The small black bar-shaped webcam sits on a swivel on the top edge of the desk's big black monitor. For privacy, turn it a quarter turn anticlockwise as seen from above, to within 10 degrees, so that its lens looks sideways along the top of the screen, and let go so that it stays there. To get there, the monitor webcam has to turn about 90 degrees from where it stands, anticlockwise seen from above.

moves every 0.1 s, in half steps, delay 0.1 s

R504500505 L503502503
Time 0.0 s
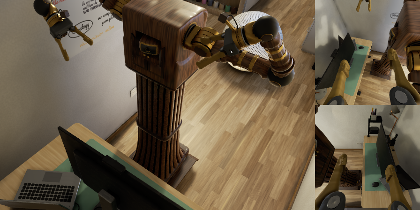C546 R432659471563559449429519433100e403613578 L542634439425560527521482596100e627660450

L494506502500498500500
L482520496499494498500
L461544483500488494500
L441568473501482489500
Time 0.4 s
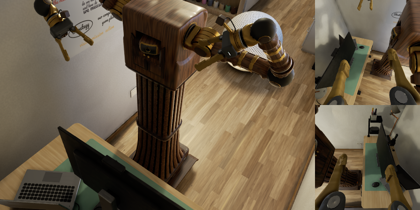C546 R432659471563559450429519433100e403613578 L540637438425561525518482597100e627661451

L425584466499476485500
L420590463497472484500
L420590461497472484500
L420590461497470484500
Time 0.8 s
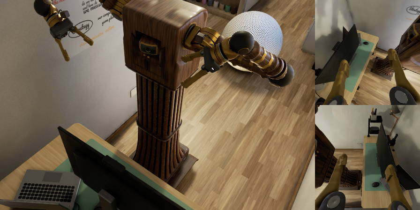C546 R432659471563559450429519433100e403613578 L529650432428567517505481598100e626660449

L421590459499468484500
L420590457499468484500
L420588457499466484500
L420588455496464482500e407422436
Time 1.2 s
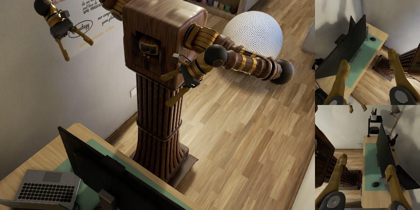C546 R432659471563559449429519433100e403613578 L512668423434575502483483597100e622653445

L422584454496462480500
L423582452498460480500
L427576450498460480500
L431570451497460478500
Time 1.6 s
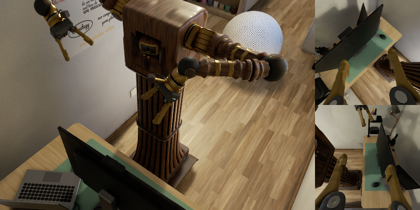C546 R432659471563559449429519433100e403613578 L498683414445583487460487591100e609642436

L438560453497460478500
L445552455497458478500
L456540462496462482500
L467528471496470487500
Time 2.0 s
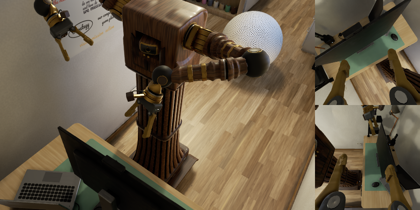C546 R432659471563559449429519433100e403613578 L487694406462589475438495578100e589631429

L482514483497482491500
L493506492498490494500
hold
L503500501
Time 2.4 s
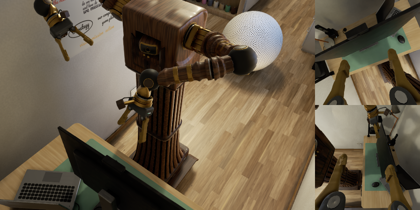C546 R432659471563559449429519433100e403613578 L484697402470591471430500572100e577628428

hold
hold
hold
hold
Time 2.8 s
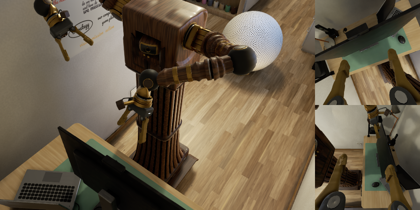C546 R432659471563559450429519433100e403613578 L484697402470591470430500571100e576627428

hold
L504496505
L506496506
hold
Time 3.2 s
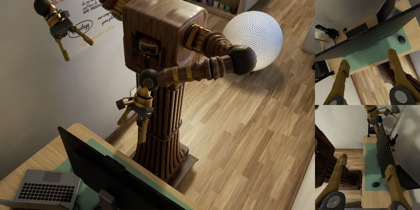C546 R432659471563559450429519433100e403613578 L484697402470591470430500571100e576627428

hold
hold
hold
L489500493
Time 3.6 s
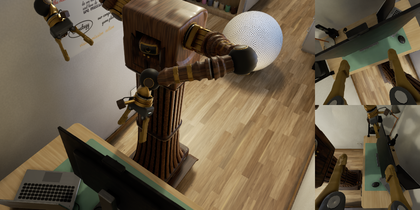C546 R432659471563559450429519433100e403613578 L484697402470591470430500571100e577627428

L477502480
L456506462
L441512450
L433518442
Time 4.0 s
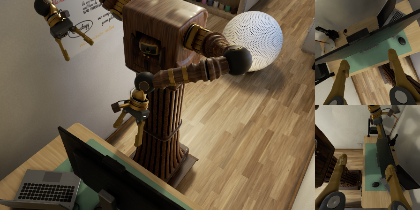C546 R432659471563559449429519433100e403613578 L479698397470591470430500571100e573628427

L431522443
L435526444
L441530448
L450538456
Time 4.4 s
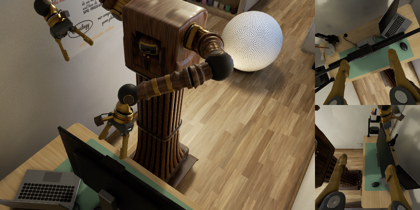C546 R432659471563559449429519433100e403613578 L468701388470591470430500571100e559631425

L459540465
L473542475498498501500
L484540484
L498534494
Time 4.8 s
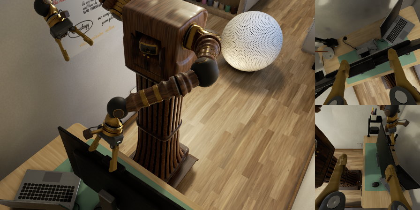C546 R432659471563559449429519433100e403613578 L459708380470591471429500571100e548637424

L508526499
L518514503
L523506505
L527500510
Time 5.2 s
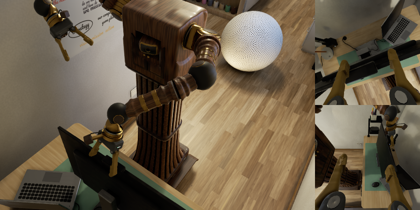C546 R432659471563559450429519433100e403613578 L460714379470591470429500570100e547640424

L527496512
L529498518
L528498522500500500500
L528498527
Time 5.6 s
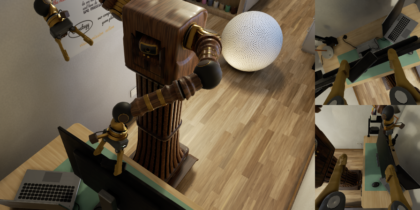C546 R432659471563559450429519432100e403613578 L463714380470591470429500571100e551639423

L525498530
L522498535
L519500538
L517498539e486518496
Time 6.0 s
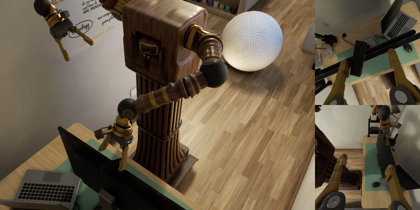C546 R432659471563559450429519432100e403613578 L467714384470591470429500571100e555637423

L513498538
L509498535
L505500528
L504500520
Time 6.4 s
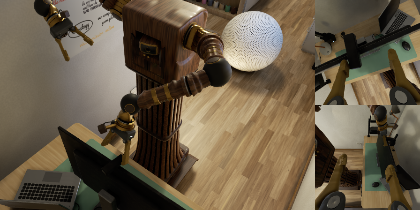C546 R432659471563559450429519433100e403613578 L469714391470591470429500571100e558636423

L502498514
hold
hold
hold
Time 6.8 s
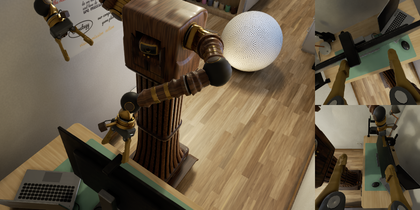C546 R432659471563559450429519433100e403613578 L469714392470591470429500571100e558636424

hold
hold
L511488507
L520476510
